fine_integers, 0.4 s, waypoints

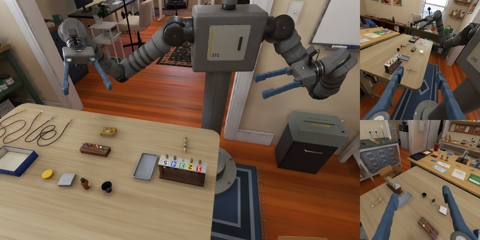R 421 -537 335, 80 36 -49, 51 -83 22, 124. L 365 90 298, -3 -93 -36, -100 2 3, 93. Camera 980 -221 692, -74 0 -68, 1 100 -1
42122,-53705,33530,-24929,-8697,-15385,12400,36452,8997,29753,14653,-14738,9703,9280

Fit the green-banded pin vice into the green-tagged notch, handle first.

42127,-53709,33526,-24931,-8697,-15382,12400,39283,2426,20877,15216,-10333,11757,7174
